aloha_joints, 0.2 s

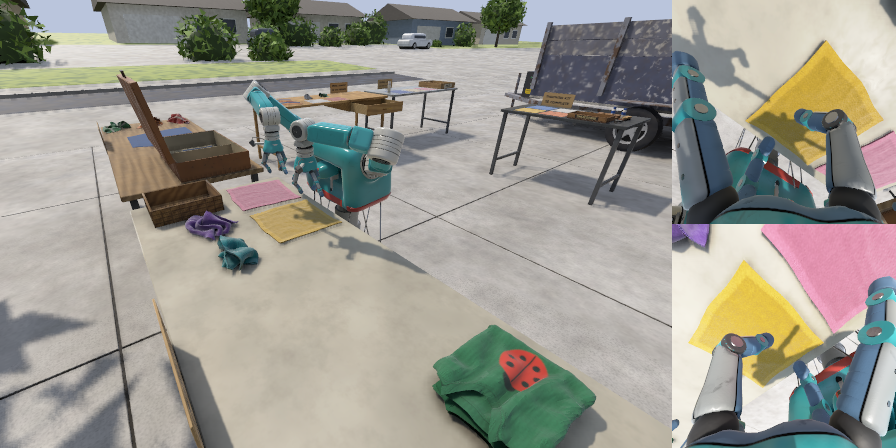R joints 135 41 -94 102 -49 77 80, 364 -26 193, 0 1 -100, -100 0 0, 35, tips 0 -24 123, 95 0 109, 0 24 123, -96 0 109. L joints 117 76 -81 121 -59 91 69, 364 232 189, -1 0 -100, 100 0 -1, 35, tips 0 24 123, 96 0 109, 0 -24 123, -96 0 109. Torso joints 299. Base. Camera 905 1166 640, -51 -71 -49, -81 58 -1
[2.035, 1.334, -1.413, 2.107, -1.029, 1.597, 1.201, 0.28, 0.000, 0.024, 0.123, 0.096, 0.000, 0.109, 0.000, -0.024, 0.123, -0.096, 0.000, 0.109, 2.355, 0.713, -1.646, 1.782, -0.860, 1.336, 1.389, 0.28, 0.000, -0.024, 0.123, 0.095, 0.000, 0.109, 0.000, 0.024, 0.123, -0.096, 0.000, 0.109, 0.299, 0.000, 0.000, 0.000]

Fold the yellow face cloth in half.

[2.034, 1.335, -1.413, 2.108, -1.030, 1.595, 1.200, 0.28, 0.000, 0.024, 0.123, 0.096, 0.000, 0.109, 0.000, -0.024, 0.123, -0.096, 0.000, 0.109, 2.356, 0.712, -1.647, 1.782, -0.861, 1.336, 1.390, 0.28, 0.000, -0.023, 0.123, 0.095, 0.000, 0.109, 0.000, 0.024, 0.124, -0.096, 0.000, 0.109, 0.299, 0.000, 0.000, -0.005]
